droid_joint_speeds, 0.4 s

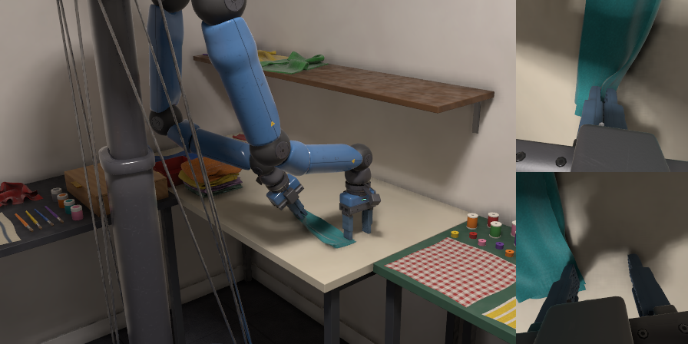R joints -17 13 65 0 -78 -84, 481 -96 14, 0 0 -100, 98 19 0, 58. L joints -44 -15 92 -29 -58 -28, 377 60 31, 54 6 -84, -84 -10 -54, 5. Torso joints 782. Base. Camera -301 -1428 766, 32 88 -34, 93 -36 -5

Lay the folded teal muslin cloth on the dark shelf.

[0.00, 0.00, 0.00, 0.00, 0.00, 0.00, 0.38, -0.02, -0.02, 0.00, -0.01, 0.00, 0.03, 1.00, 0.000, 0.000, 0.000, 0.000]
